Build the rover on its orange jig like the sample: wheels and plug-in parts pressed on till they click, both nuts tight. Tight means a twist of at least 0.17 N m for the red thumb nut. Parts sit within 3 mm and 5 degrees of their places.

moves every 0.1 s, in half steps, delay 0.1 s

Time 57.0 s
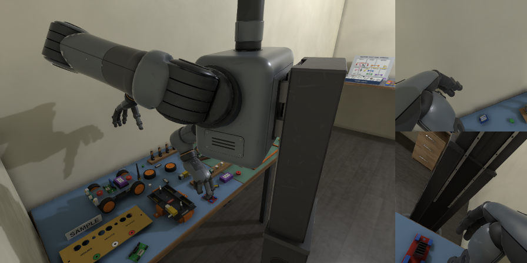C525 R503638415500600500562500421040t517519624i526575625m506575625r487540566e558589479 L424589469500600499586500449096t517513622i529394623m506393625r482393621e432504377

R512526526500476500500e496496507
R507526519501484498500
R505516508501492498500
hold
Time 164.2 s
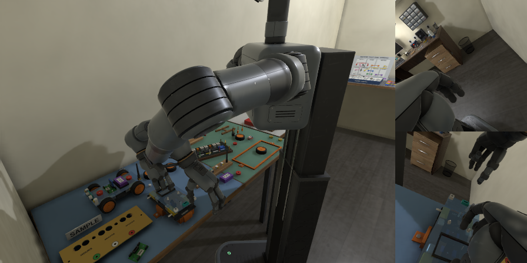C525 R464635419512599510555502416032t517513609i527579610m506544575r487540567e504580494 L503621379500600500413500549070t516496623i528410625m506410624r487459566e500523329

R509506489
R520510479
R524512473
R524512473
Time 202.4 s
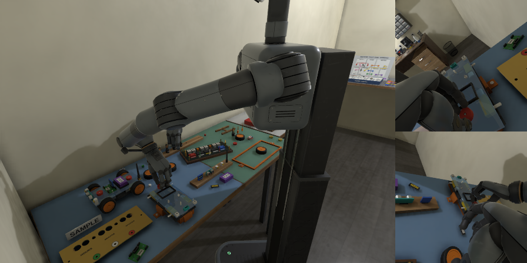C525 R473625483500600500489500401031t517514609i527579610m506544575r487540567e553578542 L459637426500600500432500573017t516470624i525435625m506438625r487460567e483544387

L498496499500570500500t501496499i499506499
L497480501500478500500
L496476500500410500500i499506499
L497486498498386499500t500500499i500501500
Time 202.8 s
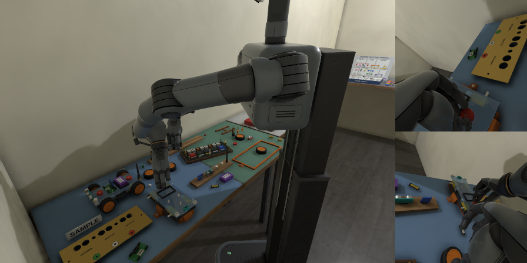C525 R473625483500600500489500401031t517514609i527579610m506544575r487540567e553578542 L459636426500600500466500594013t517468624i525439625m506438625r487460567e482538388

L499496497498384499500t500502500i500498500
L501498498500384500500i500497500e506526452
L501500498502384501500
L499500497502382501500
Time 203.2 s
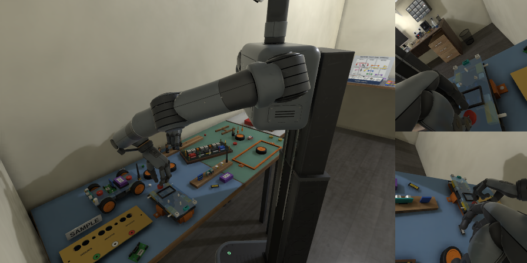C525 R472625483500600500489500401031t517514609i527579610m506544575r487540567e553578542 L458634426500600499407501536013t517468623i525439624m506438625r487460567e483546381

L499500497500382500500
L501498498500384500500
L503498499502384501500
L504498500503382502500
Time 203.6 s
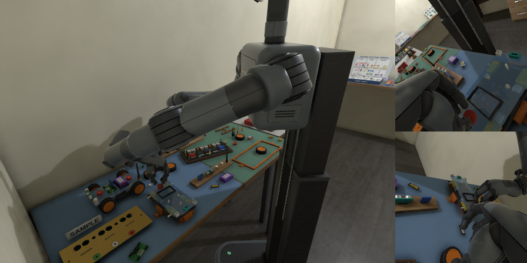C525 R472626483500600500489500401031t517514609i527579610m506544575r487540567e553578542 L458634426501600499413500451014t517468623i525438624m506438625r487460567e486549361

L504506500502382501500
L504520500502384501500
L503524502
L503514502503528502500
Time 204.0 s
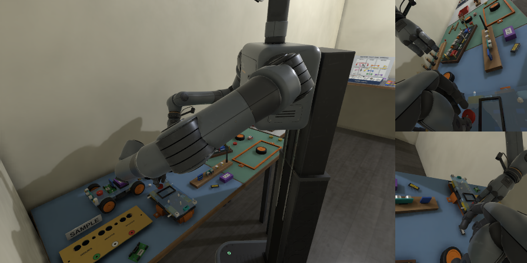C525 R472625483500600500489500401031t517514609i527579610m506544575r487540567e553578542 L458636425501600498482499402014t517468623i525438624m506438625r487460567e495548341

L500510500501596503500m500499501
L502510501499620502500m500498501
L502508501497624501500m500496502
L504508500497624501500m500494503
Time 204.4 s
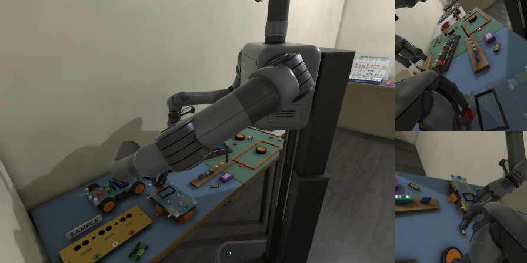C525 R472625483500600500489500401031t517514609i527579610m506544575r487540567e553578542 L458637426500600500440500420012t517468623i525437624m506442622r487460567e491551350

L504508500499622502500m500493504
L503508499499622502500m500492504
L501508498497624501500m500491505
L501508498497624501500m500490505
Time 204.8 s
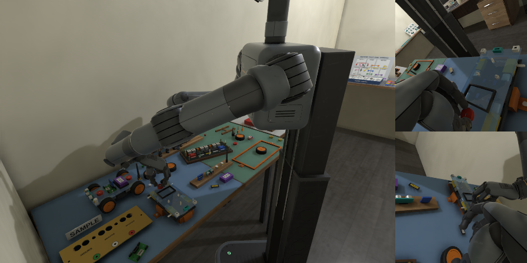C525 R473625483500600500489500401031t517514609i527579610m506544575r487540567e553578542 L458637426500600501400500495012t517469623i525437624m506442622r487460567e485550373

L501508498499624502500i500501500m500489505
L501510498499624502500m500488505
L501510498499622502500i500502500e492454532
L500510496499622502500m500487506e490446524
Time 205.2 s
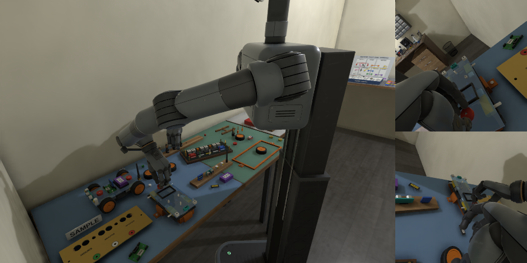C525 R473625483500600500489500401031t517514609i527579610m506544575r487540567e553578542 L458637426501600501433500574013t517469623i525437625m506442623r487460567e483544387

L500510496499598502500m500486506
L498510496497550501500
L496512495498516499500i500503500m500485506
L496512495500506500500m500485506
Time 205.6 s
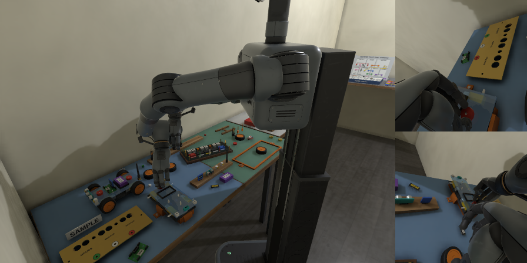C525 R473625483500600500489500401031t517514609i527579610m506544575r487540567e553578542 L459636427500600500489500599013t517469623i525437625m506441623r487460567e481535390

Li500503499m500484506
Li500503499m500484506
L495506497492482497500t500505500i500497499m500478505
L493494500478442493500t500507500i501494499m500474504
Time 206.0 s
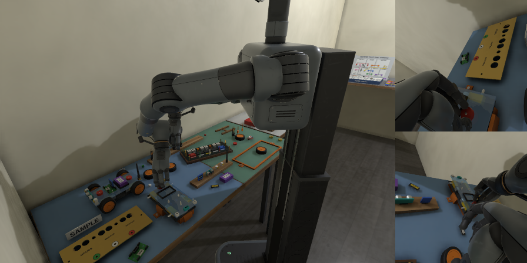C525 R473625483500600500489500401031t517514609i527579610m506544575r487540567e553578542 L459636427500600500490500600013t517469623i525438625m506440624r487460567e481535390

L493490500475412491500i501493500m500479502
L496490502487402494500m500505497
L499496497496402500500m500513497
L500500493499402502500m500512497
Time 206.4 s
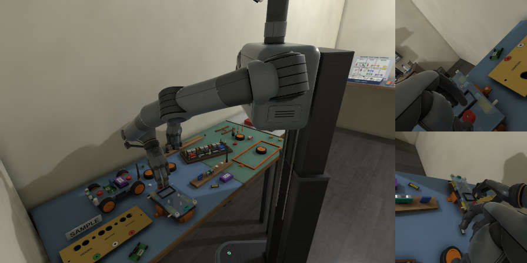C525 R472626483500600500489500401031t517514609i527579610m506544575r487540567e553578542 L458635427510599489438514578034t517475623i525431624m506418627r487460567e485546396

L498502492502400501500m500506499
L497502493502400501500
L499500494500400500500
L500498496500400500500
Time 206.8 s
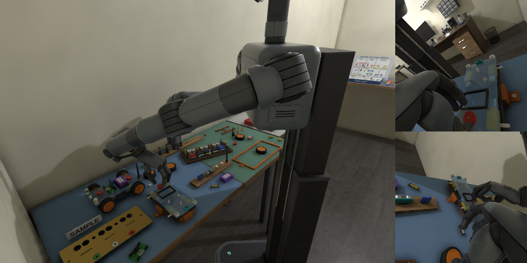C525 R472625483500600500489500401031t517514609i527579610m506544575r487540567e553578542 L458635426514599497402514515028t517476623i526431625m506431625r487460567e486553387

L502500497502400501500
L502506497502400501500
L502506497502422501500
L503502499502462501500
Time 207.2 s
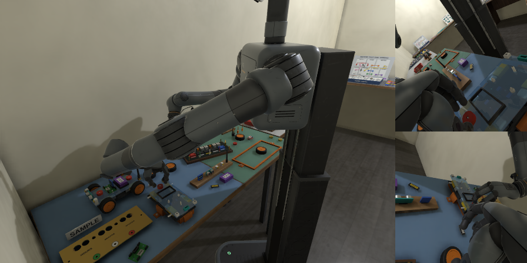C525 R472625483500600500489500401031t517514609i527579610m506544575r487540567e553578542 L458635425512599507418514444028t517476623i526431625m506431625r487460567e489555362

hold
L500500504
hold
L500504500502502501500
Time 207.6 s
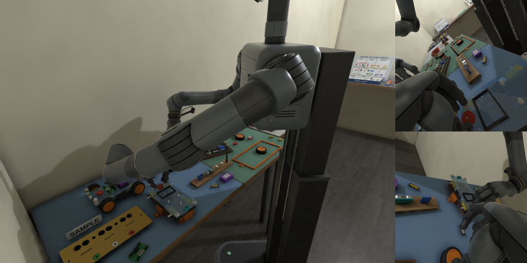C525 R472625483500600500489500401031t517514609i527579610m506544575r487540567e553578542 L458636425511599509429514431028t517476623i526431625m506431625r487460567e491556356

L499512497
L500516500501502503500
L501512503
L501508503
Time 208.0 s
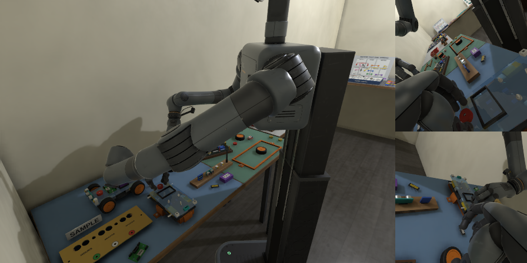C525 R472625483500600500489500401031t517514609i527579610m506544575r487540567e553578542 L458638425510599510428514432028t517476623i526431625m506431625r487460567e491557357

hold
hold
Lt500498500i500502500m500503500
Lt500496500i500505500m500505500
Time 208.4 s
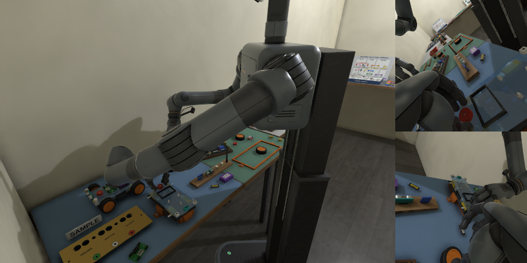C525 R472625483500600500489500401031t517514609i527579610m506544575r487540567e553578542 L458638426509599509428513432028t517475623i526431625m506431625r487460567e491557357

Lm500505500
Lt500496500i500505500m500505500
L501502498t500496500i500501500
Lt501491498i500505499m500504498
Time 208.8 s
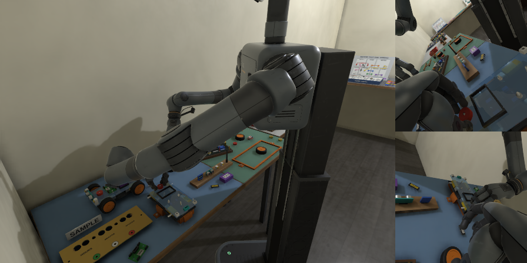C525 R472625483500600500489500401031t517514609i527579610m506544575r487540567e553578542 L458639426509599509427513432021t517473623i525435625m506437625r487460567e491557357

Lt503471489i499515495m500513494r500500498
Lt506457477i498524490m500520489r500500497
L500502500500508500500t507457477i498525489m500520489r500500497
L499504502500548500500t508459478i498526489m500520489r500500497
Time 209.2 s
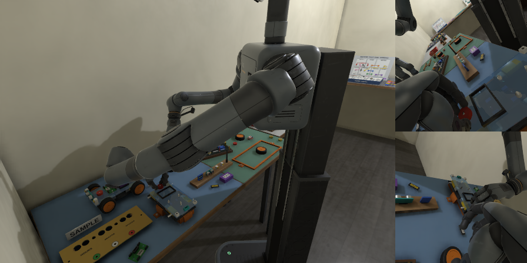C525 R472626483500600500489500401031t517514609i527579610m506544575r487540567e553578542 L458639425509599509427513432014t515469622i525436625m506440623r487460565e491557357

R500500500 L501506503500592500500t508462481i498525490m500519491r500500497
L500506504497614501500t507466484i498522492m500516492r500500497
L501506503496620502500t506471488i498519494m500512495r500500497
L501506503496622502500t503477491i499516494m500508496
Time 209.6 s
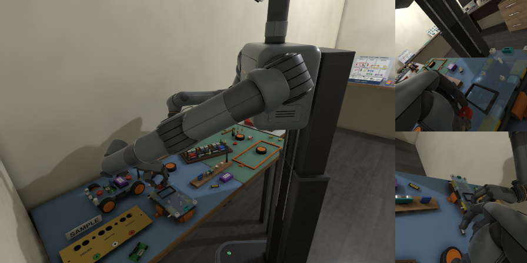C525 R472626483500600500489500401031t517514609i527579610m506544575r487540567e553578542 L458639426513599504403514481013t517468623i525435625m506442623r487460561e487556378

L499506497496622502500t500483495i499513496m500501500r500499497
L499508494496620502500t498493498i499511497m500495502
L495506492498620503500t500499500i499509498m500494503r500499497
L491506492498622503500t502500500i499509498r500499498
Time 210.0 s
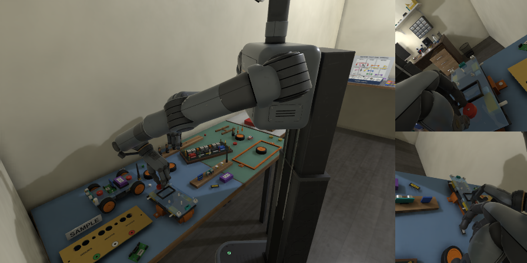C525 R473625484500600499489499401031t517514609i527579610m506544575r487540567e553578542 L459639428511599492423513563007t516464622i525434625m506446621r487459557e488552398

L487508494499614502500t502493498i499510498m500501500r500499499
L485510498500572500500t502484494i499514496m500505497r500499500
L486510500502528501500i499516495m500505497
L489508503502508501500t504484494
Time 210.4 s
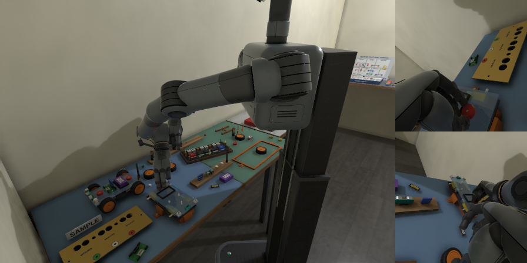C525 R473625483500600500489500401031t517514609i527579610m506544575r487540567e553578542 L460638426502599486484514598009t515464622i525432626m506446622r486458556e485541398

R499500502 Lt505486495i498519494m500501500
Lt506485495i498520494
Lt504489496i499516496
R494504501 Lt501496499i500505499
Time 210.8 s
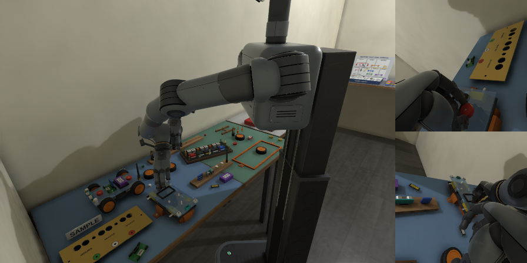C525 R473625483500600500489500401031t517514609i527579610m506544575r487540567e553578542 L459639427502599486487514598007t515463621i525431626m506448620r486457556e485541398

Lt499500500i500499500m500499500
Lt500501500i500499500m500498500
Lt500502500i500499500m500497500
L489504498t500503500i500499500m500497500
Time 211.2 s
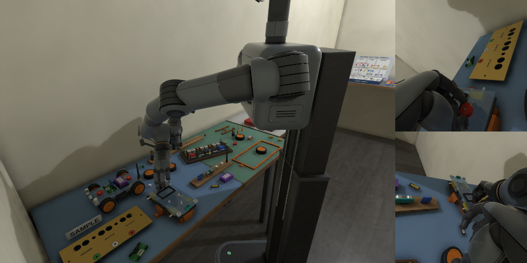C525 R473625483500600500489500401031t517514609i527579610m506544575r487540567e553578542 L459639427502599486488514598010t514463621i526428626m506446620r486457556e485541398

R497500498 L490504496t500506500i500498499m500492501r500501502
Lt501508502i500500499m500486504r500501505
Lt502507502i500501499m500483505r500503506
Lt502508502i500503499m500481506r500502506
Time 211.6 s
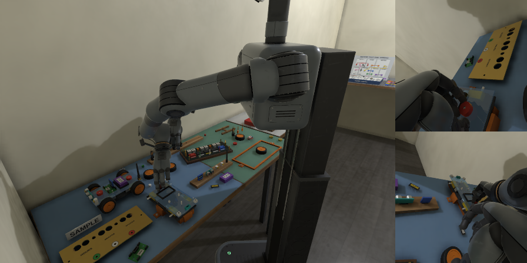C525 R473625483500600500489500401031t517514609i527579610m506544575r487540567e553578542 L459639427502599487488514598017t515468621i526426625m506443619r487458558e484541399

Lt502508502i500504499m500484505r500501505
L497498498500500500500t502507502m500487504r500500504
L499492497502506501500t502507502i500503500m500487504
L500486496514540500500t501502500i500501500m500493502e483444471
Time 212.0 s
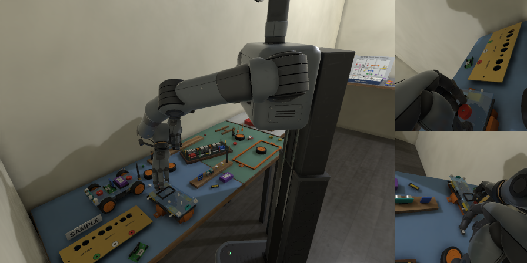C525 R472625483500600500489500401031t517514609i527579610m506544575r487540567e553578542 L458638427502599486488514598032t517476624i526428624m506427625r487460565e484540398

L500480496527578498500t500500499i500502501m500504500
L505488496521596497500t499498499i500501500m500509498
L507500500508596498500i500501500m500509498
L503504502500564500500
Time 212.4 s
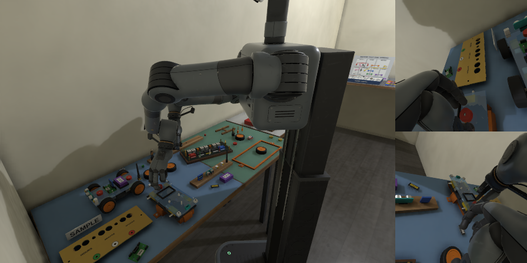C525 R472625483500600500489500401031t517514609i527579610m506544575r487540567e553578542 L458636426499600500535501594032t518477623i526431625m506425626r487460566e481526390

L501502503500526500500
Lt500499500m500501500
hold
L499500497
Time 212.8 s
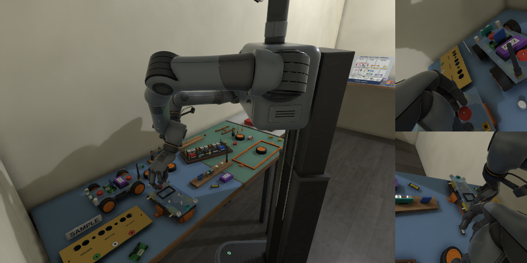C525 R472625483500600500489500401031t517514609i527579610m506544575r487540567e553578542 L458636427500600501561500579029t517476623i526431625m506430625r487460566e481522390

L499506494500496500500
R500500500 L495512490498496499500
L495514492
L497512498500498500500
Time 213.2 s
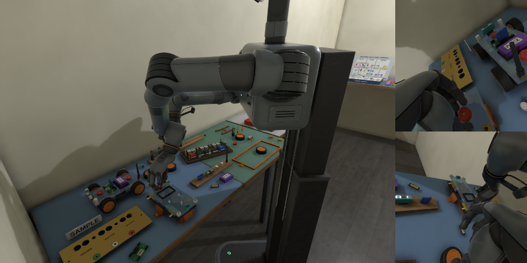C525 R472625483500600500489500401031t517514609i527579610m506544575r487540567e553578542 L458637426500600500559500581028t517476623i526431625m506431625r487460566e481523390

L500506500
hold
hold
hold
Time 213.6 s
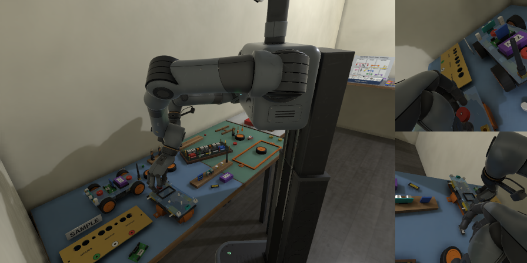C525 R472625483500600500489500401031t517514609i527579610m506544575r487540567e553578542 L458639425500600500559500581028t517476623i526431625m506431625r487460566e481525390

Lt500496500i500505500m500505500
hold
Lt500496500i500505500m500506500
Lt500496500i500505500m500506500
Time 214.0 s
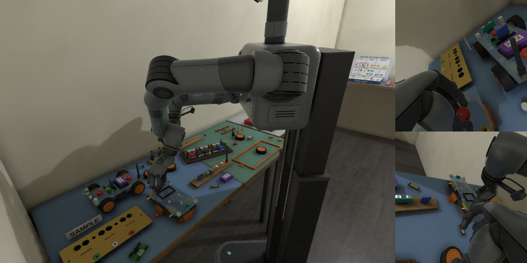C525 R472626483500600500489500401031t517514609i527579610m506544575r487540567e553578542 L458639425500600500559500581021t517472623i525435625m506435625r487460566e481525390

L500500500t500501500i500501500m500501499
Lt501482495i499508497m500508496r500499499
Lt504463483i499518493m500517491r500500497
Lt508451470i498525488m500525486
Lt507454473i498524489m500524487r500500497
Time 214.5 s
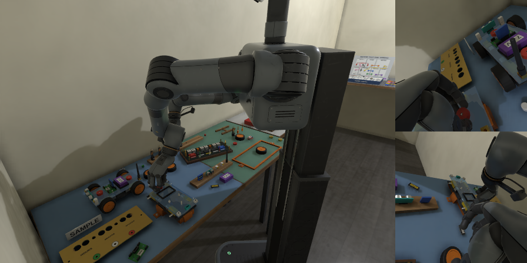C525 R472626483500600500489500401031t517514609i527579610m506544575r487540567e553578542 L458639425500600500559500581016t517470623i525438624m506437624r487460565e481525390

L501500498t505461479i498521491m500523488r500500497
L501500498500518500500t504466484i499517493m500520490r500500497
L504502498500554500500m500520491r500500497
L504502498500566500500t505461480i498520492m500522489r500500497
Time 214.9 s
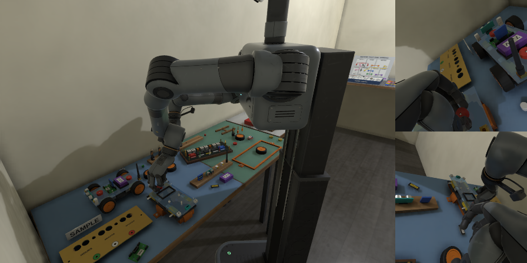C525 R472626483500600500489500401031t517514609i527579610m506544575r487540567e553578542 L457639426500600500562500578014t518468623i525439624m506437624r487460561e481524390

L503502499500540500500t504457475i498522490m500524487
Lt504453471i498526488m500525486r500499498
hold
Lr500499499
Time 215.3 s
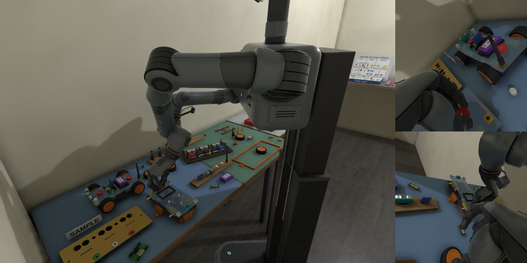C525 R472625483500600500489500401031t517514609i527579610m506544575r487540567e553578542 L458639425500600500583500556014t519468623i525438624m506438624r487460558e481520389

L500502500500514500500r500498499
L501502498500544500500
L501502498500554500500
L499502497500534500500
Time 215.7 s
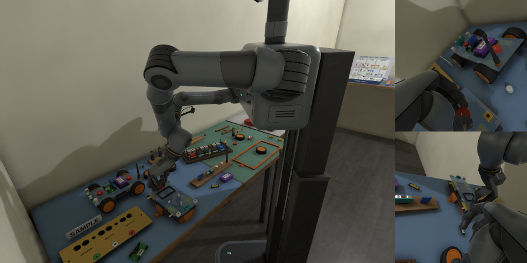C525 R472625483500600500489500401031t517514609i527579610m506544575r487540567e553578542 L458639425500600500590501544014t519468623i525438624m506438624r486457556e481517389

L499502497
hold
hold
L499502497500532500500
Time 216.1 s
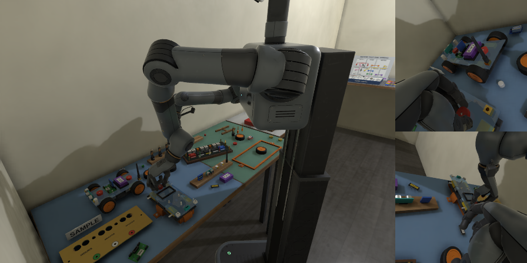C525 R472625483500600500489500401031t517514609i527579610m506544575r487540567e553578542 L458639425500600500595501530014t519468623i525438624m506438624r486457556e481515389

L499502497500558500500
L499502497500546500500
L499502497t503454471m500523487
hold
